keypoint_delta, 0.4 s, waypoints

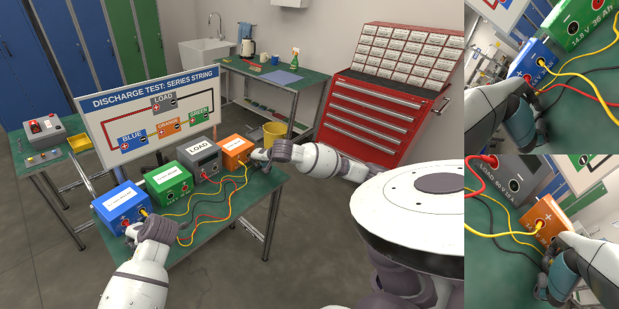R 153 767 882, 16 95 25, -66 -9 75, 9, tips 24 37 133, 26 79 135, 9 54 93. L -318 769 427, -23 96 -17, 74 5 -67, 9, tips 24 -37 133, 26 -79 135, 9 -54 92. Base. Camera 1571, 1 61 79, 100 -1 0

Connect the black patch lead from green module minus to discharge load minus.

R500502500502499498512501489t499504500i501495500m500500500 L499501502496499502506500492t500495500i501505500m500500499 B500500500
